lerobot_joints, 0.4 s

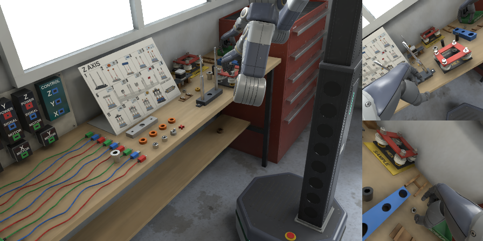R joints 11 33 29 61 15 -68 -57, 577 -367 54, 1 0 -100, 97 26 1, 27, tips 15 18 124, 15 75 125, 6 44 74, -9 41 66, -21 39 59. L joints -85 -27 27 129 -16 -78 64, 292 45 132, -1 -18 -98, -100 4 0, 18, tips 15 -24 124, 15 -70 126, 6 -44 74, -10 -40 66, -21 -39 59. Torso joints 669. Base. Camera -366 1196 698, 56 -65 -51, -79 -61 -8
{"right_j1.pos": 11.3, "right_j2.pos": 33.3, "right_j3.pos": 28.9, "right_j4.pos": 60.6, "right_j5.pos": 15.4, "right_j6.pos": -68.1, "right_j7.pos": -57.3, "right_grip.pos": 28, "right_thumb_x.pos": 15.3, "right_thumb_y.pos": 17.9, "right_thumb_z.pos": 124.1, "right_index_x.pos": 15.3, "right_index_y.pos": 75.3, "right_index_z.pos": 125.1, "right_middle_x.pos": 6.1, "right_middle_y.pos": 43.7, "right_middle_z.pos": 74.1, "right_ring_x.pos": -9.5, "right_ring_y.pos": 40.6, "right_ring_z.pos": 65.5, "right_little_x.pos": -21.4, "right_little_y.pos": 38.9, "right_little_z.pos": 59.4, "left_j1.pos": -85.1, "left_j2.pos": -26.8, "left_j3.pos": 26.7, "left_j4.pos": 129.1, "left_j5.pos": -16.0, "left_j6.pos": -78.3, "left_j7.pos": 64.2, "left_grip.pos": 19, "left_thumb_x.pos": 15.2, "left_thumb_y.pos": -24.0, "left_thumb_z.pos": 124.3, "left_index_x.pos": 15.1, "left_index_y.pos": -69.7, "left_index_z.pos": 125.6, "left_middle_x.pos": 6.5, "left_middle_y.pos": -43.9, "left_middle_z.pos": 74.4, "left_ring_x.pos": -9.8, "left_ring_y.pos": -40.1, "left_ring_z.pos": 65.9, "left_little_x.pos": -21.5, "left_little_y.pos": -39.3, "left_little_z.pos": 59.2, "t1.pos": 668.9, "forward.pos": 0.0, "left.pos": 0.0, "turn_left.pos": 0.0}

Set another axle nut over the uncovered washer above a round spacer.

{"right_j1.pos": 13.3, "right_j2.pos": 33.5, "right_j3.pos": 28.7, "right_j4.pos": 53.6, "right_j5.pos": 17.9, "right_j6.pos": -63.8, "right_j7.pos": -64.0, "right_grip.pos": 18, "right_thumb_x.pos": 15.3, "right_thumb_y.pos": 24.3, "right_thumb_z.pos": 124.1, "right_index_x.pos": 15.4, "right_index_y.pos": 68.7, "right_index_z.pos": 125.1, "right_middle_x.pos": 6.8, "right_middle_y.pos": 43.8, "right_middle_z.pos": 74.0, "right_ring_x.pos": -9.5, "right_ring_y.pos": 40.8, "right_ring_z.pos": 65.8, "right_little_x.pos": -21.3, "right_little_y.pos": 39.0, "right_little_z.pos": 59.3, "left_j1.pos": -85.1, "left_j2.pos": -26.8, "left_j3.pos": 26.7, "left_j4.pos": 129.1, "left_j5.pos": -16.0, "left_j6.pos": -78.3, "left_j7.pos": 64.2, "left_grip.pos": 18, "left_thumb_x.pos": 15.4, "left_thumb_y.pos": -23.9, "left_thumb_z.pos": 124.4, "left_index_x.pos": 15.0, "left_index_y.pos": -69.4, "left_index_z.pos": 125.5, "left_middle_x.pos": 6.4, "left_middle_y.pos": -44.0, "left_middle_z.pos": 74.7, "left_ring_x.pos": -9.9, "left_ring_y.pos": -40.3, "left_ring_z.pos": 65.7, "left_little_x.pos": -21.3, "left_little_y.pos": -39.4, "left_little_z.pos": 59.2, "t1.pos": 668.9, "forward.pos": 0.0, "left.pos": 0.0, "turn_left.pos": 0.0}
